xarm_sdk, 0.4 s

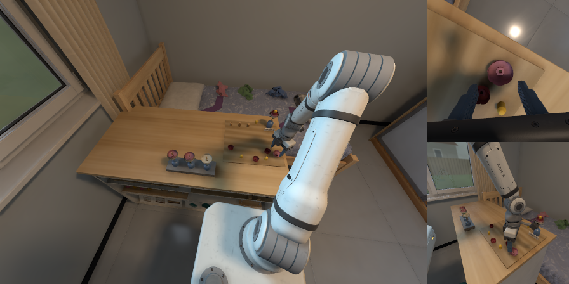R 531 -115 63, 0 0 -100, -80 -60 0, 61. Base. Camera -3 162 757, 60 11 -79, 17 -98 0
arm.set_servo_cartesian([531.5, -114.8, 63.1, 179.9, 0.3, -53.3])
arm.set_gripper_position(470)
base.move(0.0, 0.0, 0.0)

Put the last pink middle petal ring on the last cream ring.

arm.set_servo_cartesian([537.2, -129.0, 52.9, 179.9, 0.0, -53.6])
